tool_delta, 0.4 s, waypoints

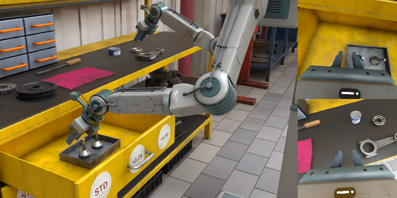R -52 321 1773, -48 76 45, 69 0 73, 30. L -261 539 1051, -57 77 29, 46 0 89, 30. Camera 816, 0 35 94, 100 0 0

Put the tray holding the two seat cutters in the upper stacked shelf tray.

R500500500 L446499562
